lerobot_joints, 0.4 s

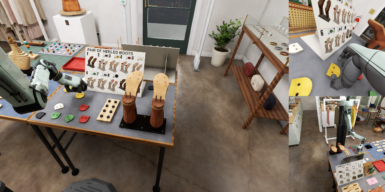R joints -38 16 72 -38 -90 109, 567 216 45, 16 7 -98, 40 -92 0, 37, tips 20 18 137, 20 95 139, 8 53 90, -13 48 80. Torso joints 760. Base. Camera -103 -450 714, 73 21 -65, 29 -96 1
{"j1.pos": -38.4, "j2.pos": 16.2, "j3.pos": 72.3, "j4.pos": -38.0, "j5.pos": -89.9, "j6.pos": 109.1, "grip.pos": 32, "thumb_x.pos": 20.2, "thumb_y.pos": 17.5, "thumb_z.pos": 137.4, "index_x.pos": 20.2, "index_y.pos": 94.8, "index_z.pos": 139.0, "middle_x.pos": 8.0, "middle_y.pos": 52.5, "middle_z.pos": 89.6, "ring_x.pos": -13.4, "ring_y.pos": 48.1, "ring_z.pos": 79.7, "t1.pos": 759.5, "forward.pos": 0.0, "left.pos": 0.0, "turn_left.pos": 0.0}

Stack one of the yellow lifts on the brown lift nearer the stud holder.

{"j1.pos": -38.2, "j2.pos": 17.4, "j3.pos": 64.6, "j4.pos": -38.1, "j5.pos": -85.0, "j6.pos": 113.2, "grip.pos": 32, "thumb_x.pos": 20.1, "thumb_y.pos": 17.7, "thumb_z.pos": 137.3, "index_x.pos": 20.3, "index_y.pos": 94.6, "index_z.pos": 138.6, "middle_x.pos": 8.0, "middle_y.pos": 52.5, "middle_z.pos": 89.2, "ring_x.pos": -13.3, "ring_y.pos": 48.1, "ring_z.pos": 79.8, "t1.pos": 759.5, "forward.pos": -0.2, "left.pos": 0.0, "turn_left.pos": 0.0}
